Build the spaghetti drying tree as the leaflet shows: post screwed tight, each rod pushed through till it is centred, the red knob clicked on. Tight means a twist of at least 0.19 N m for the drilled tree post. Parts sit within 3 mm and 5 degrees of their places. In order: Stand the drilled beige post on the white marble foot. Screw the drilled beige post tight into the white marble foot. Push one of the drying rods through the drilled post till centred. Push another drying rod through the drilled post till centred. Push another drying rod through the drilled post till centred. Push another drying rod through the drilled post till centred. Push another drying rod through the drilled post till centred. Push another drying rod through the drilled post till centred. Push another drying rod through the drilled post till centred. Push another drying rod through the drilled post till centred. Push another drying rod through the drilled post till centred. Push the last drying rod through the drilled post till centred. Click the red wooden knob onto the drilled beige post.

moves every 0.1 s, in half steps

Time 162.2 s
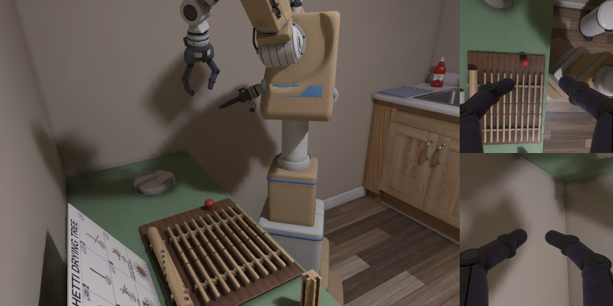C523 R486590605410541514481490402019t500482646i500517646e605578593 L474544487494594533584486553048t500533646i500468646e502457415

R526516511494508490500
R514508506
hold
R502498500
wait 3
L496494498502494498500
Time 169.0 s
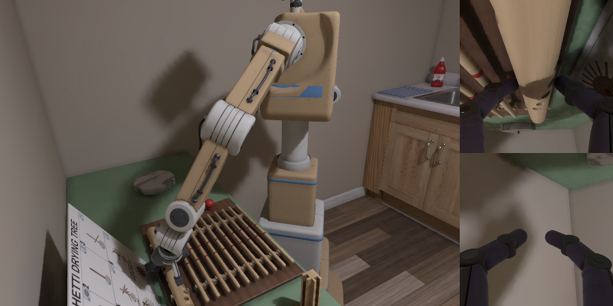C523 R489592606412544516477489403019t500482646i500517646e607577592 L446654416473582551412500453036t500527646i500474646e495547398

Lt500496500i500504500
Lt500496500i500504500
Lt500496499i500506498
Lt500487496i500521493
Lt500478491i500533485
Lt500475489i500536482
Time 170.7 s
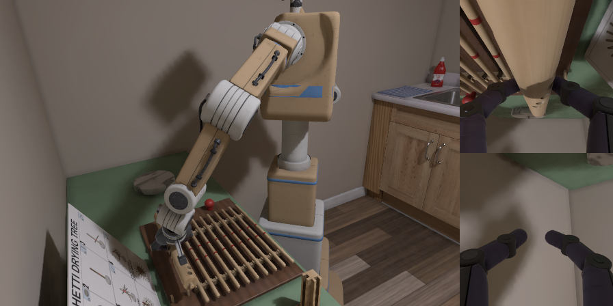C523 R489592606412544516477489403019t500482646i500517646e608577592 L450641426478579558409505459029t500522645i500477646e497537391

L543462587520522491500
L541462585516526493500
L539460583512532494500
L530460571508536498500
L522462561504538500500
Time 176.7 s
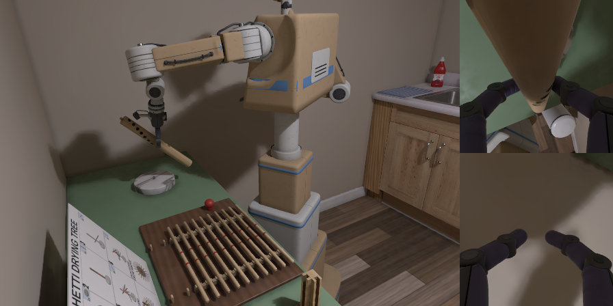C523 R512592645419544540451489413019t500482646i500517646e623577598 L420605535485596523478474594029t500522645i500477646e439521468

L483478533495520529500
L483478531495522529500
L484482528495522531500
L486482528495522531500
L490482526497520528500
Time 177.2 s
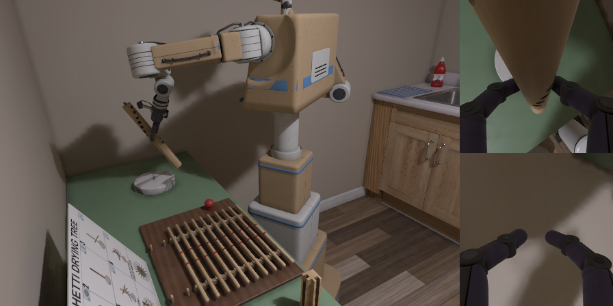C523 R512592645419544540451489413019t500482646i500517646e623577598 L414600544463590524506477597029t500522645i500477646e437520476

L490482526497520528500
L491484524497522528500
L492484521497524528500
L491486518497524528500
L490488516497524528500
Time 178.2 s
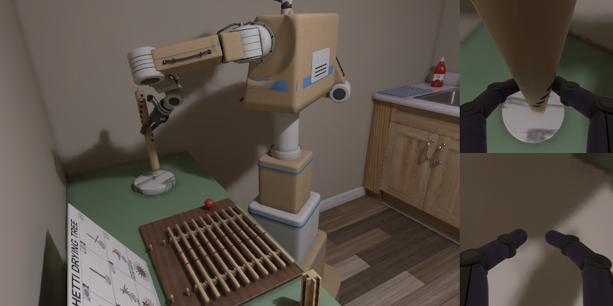C523 R512592645419544540451489413019t500482646i500517646e623577598 L407598551438568539552499585029t500522645i500477646e438524473

L497524499495508504500
L501518502
hold
L504496499
hold
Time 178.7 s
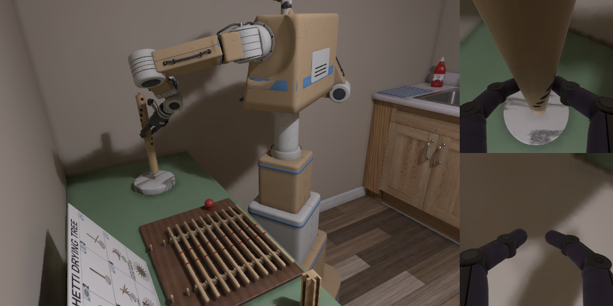C523 R512592645419544540451489413019t500482646i500517646e623577598 L407601551439569539554500584029t500522645i500477646e438525473

hold
hold
L502498499
L502502499
L501504497
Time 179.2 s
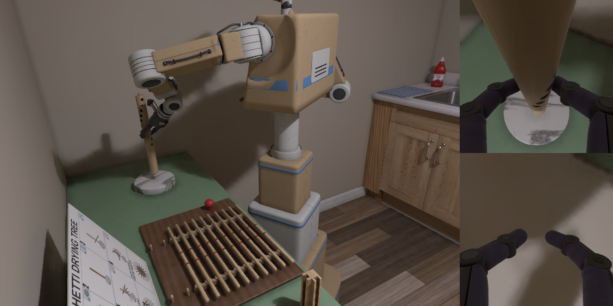C523 R512592645419544540451489413019t500482646i500517646e623577598 L407602551439569539554500584029t500522645i500477646e438526473

L501504497
L501504497
L501504497
L501504497
L501504497
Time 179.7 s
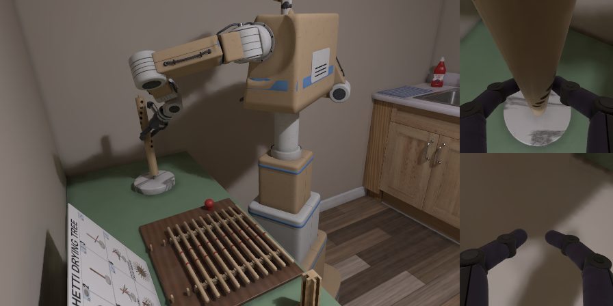C523 R512592645419544540451489413019t500482646i500517646e623577598 L406604551439569539554500584029t500522645i500477646e439527472

L501504497
L501504497
L501504497
L501506497
L502506499
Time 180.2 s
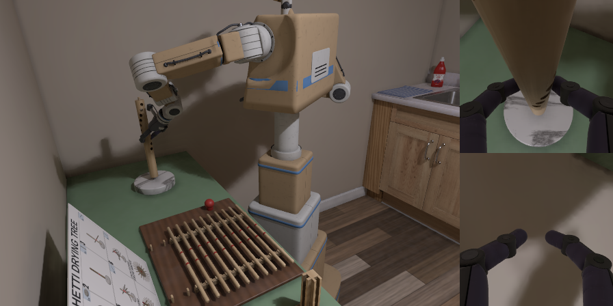C523 R512592645419544540451489413019t500482646i500517646e623577598 L406607550439569539554500584029t500522645i500477646e439528472

L502506499
L504508499
L504512499
L502496499
hold
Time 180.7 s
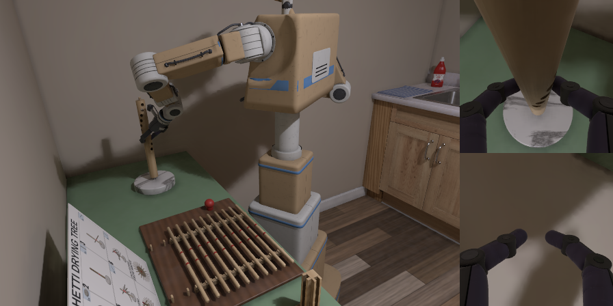C523 R512592645419544540451489413019t500482646i500517646e622577598 L406607550439568539554500584029t500522645i500477646e439528473

hold
hold
hold
hold
L505496496501500502500
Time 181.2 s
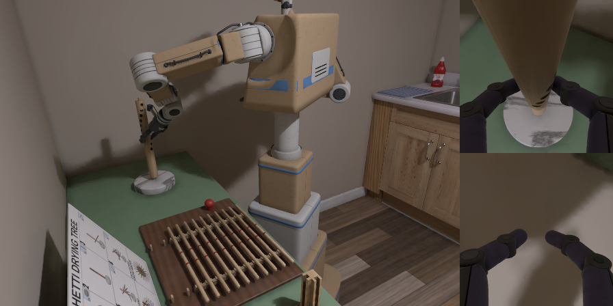C523 R512592645419544540451489413019t500482646i500517646e623577598 L406607550438568539554500584029t500522645i500477646e439528472

L506494494503500503500
L506492494503500503500
L507492496503500503500
hold
L504494499501500502500
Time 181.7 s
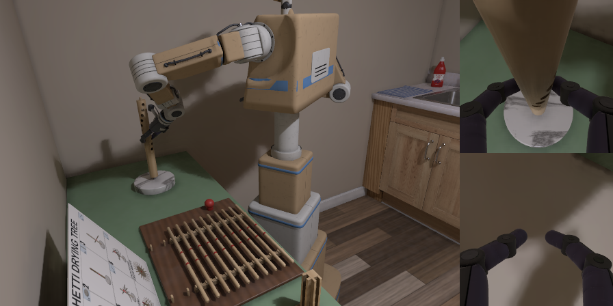C523 R512592645419544540451489413019t500482646i500517646e623577598 L407606549437566541554500584029t500522645i500477646e439528470

hold
hold
hold
L503500501
L501504502
L501506502
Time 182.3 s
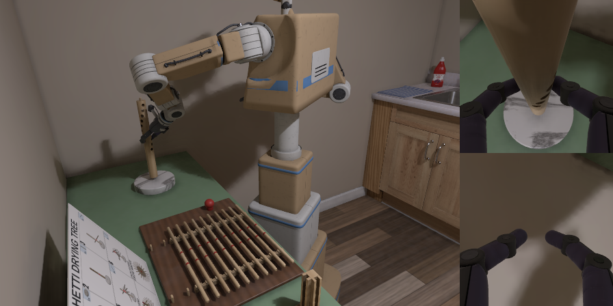C523 R512592645419544540451489413019t500482646i500517646e623577598 L406607549437566541554500584029t500522645i500477646e439529471

L502506499
L504506499
L504506499
hold
L502500499
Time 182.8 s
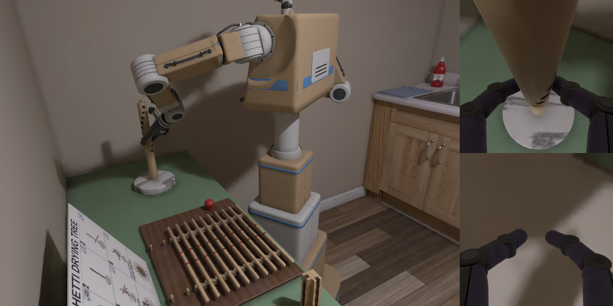C523 R512592645419544540451489413019t500482646i500517646e623577598 L406609549437566541554500584029t500522645i500477646e439530471

hold
hold
L502496499
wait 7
Lt500483493i500527489
Lt500495499i500508498
Lt500501500i500499500
Lt500503500i500497500
Lt500505500i500495500
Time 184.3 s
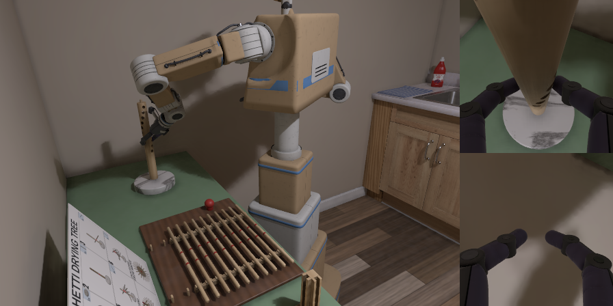C523 R512592645419544540451489413019t500482646i500517646e623577598 L406609549437566541554500584033t500525646i500475646e439530471

Lt500516500i500484500
Li500486500
Lt500510500i500490500
hold
hold
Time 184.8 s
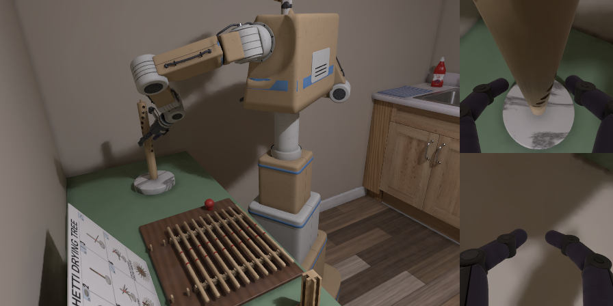C523 R512592645419544540451489413019t500482646i500517646e623577598 L406609549437566541554500584062t500540646i500461646e439530471

L504492499
L506472498
L508446498
L508416498
L506394498499500498500
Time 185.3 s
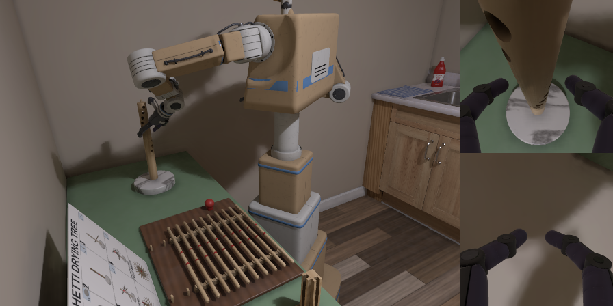C523 R512592645419544540451489413019t500482646i500517646e623577598 L407596549437566541554499584062t500540646i500461646e439525468

L502386499497500499500
L500394500495500497500
L497410503490500489500
L494430502484498478500
L492446502480498471500e495434544
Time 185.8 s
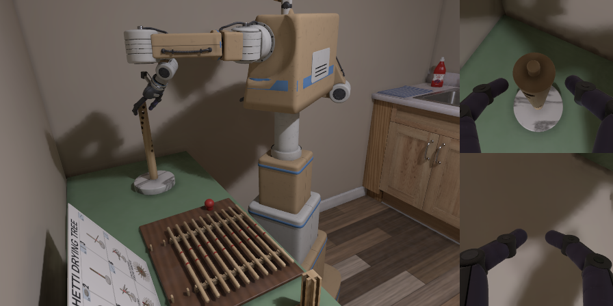C523 R512592645419544540451489413019t500482646i500517646e623577598 L407574549445575537555500584062t500540646i500461646e438510471

L493456504476498466500e498436551
L494464506476498466500e501438556
L496470506476500466500e506438563
L497480503476500466500e510444564
L499488503476500466500e513452573
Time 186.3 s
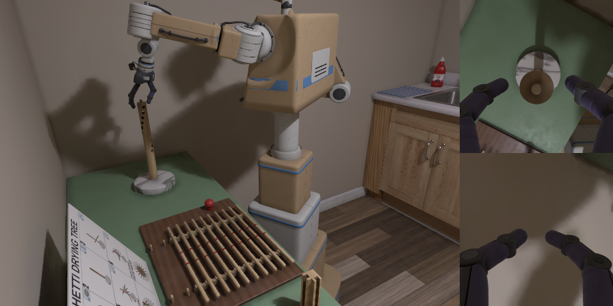C523 R512592645419544540451489413019t500482646i500517646e623577598 L405568550471594519554500584062t500540646i500461646e439494485

L499494503478500465500e517460585
L499498503479500467500e521470598
L500500500477498468500
L500498500480498471500e533504620
L501496504490500482500
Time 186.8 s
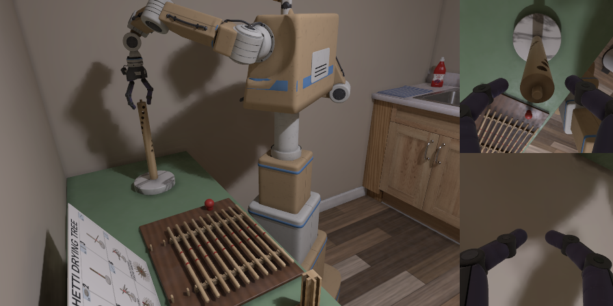C523 R512592645419544540451489413019t500482646i500517646e623577598 L405568550499600500554500584062t500540646i500461646e444489510

L501494502496500495500
L505498496
hold
L503498497
hold
L503498497
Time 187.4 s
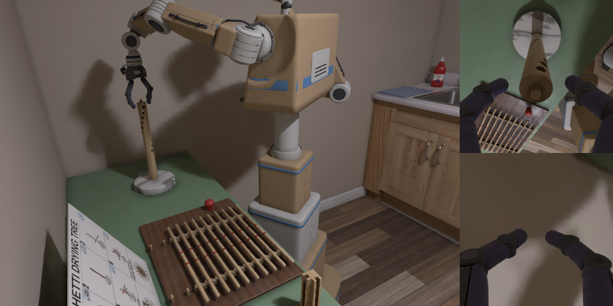C523 R512592645419544540451489413019t500482646i500517646e623577598 L405568550500600499554500584062t500540646i500461646e446489514

hold
hold
L503498497500492500500t500499500i500501500
L503498497500456500500t500495500i500505500
L503498497500414500500e500504500
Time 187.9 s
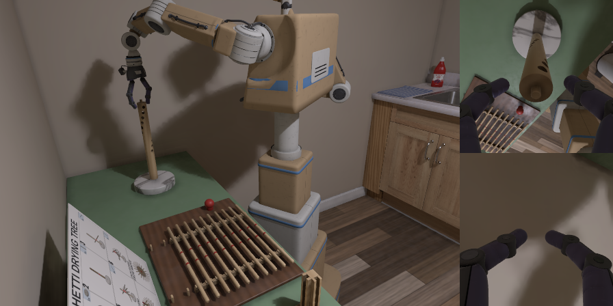C523 R512592645419544540451489413019t500482646i500517646e623577598 L405568550500600499535500594058t500537646i500463646e446490514

L503498497500390500500t500495500i500505500
L503496497501388502500i500504500e500500500
L503498497501386502500t500489498i500516497e499498498
L503498497500386500500t500496500i500506500
L504498499500388500500t500488498i500516497e502504506
